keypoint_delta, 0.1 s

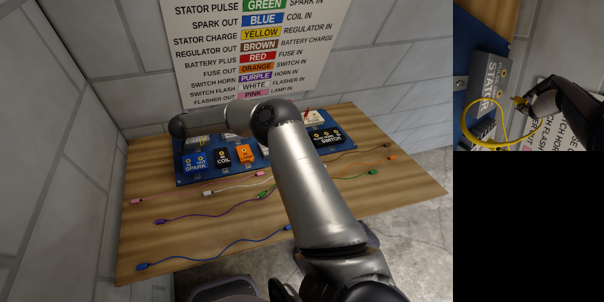R -114 506 539, 52 69 51, -70 -1 72, 3, tips 13 28 104, 13 49 105, 6 38 53, -9 36 47. Base. Head -14 52. Camera 612, 0 78 62, 100 0 0

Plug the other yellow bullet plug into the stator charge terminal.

R499519501498498504504498497t501513496i502487495m500500500r500500500 B500500500
